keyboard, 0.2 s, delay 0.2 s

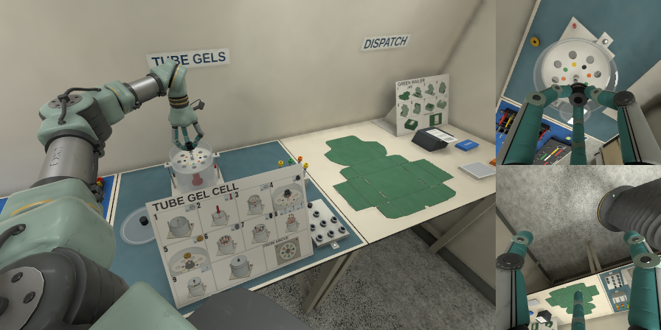R 541 203 -95, 0 100 0, -84 0 54, 142, tips 0 -82 147, 71 41 147, -71 41 147. L -216 425 621, 0 100 -1, 100 0 -7, 24, tips 0 19 146, 17 -10 147, -19 -10 147. Base. Head 33 40. Camera 1503, 0 65 76, 100 0 0

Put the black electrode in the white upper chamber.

L> x15
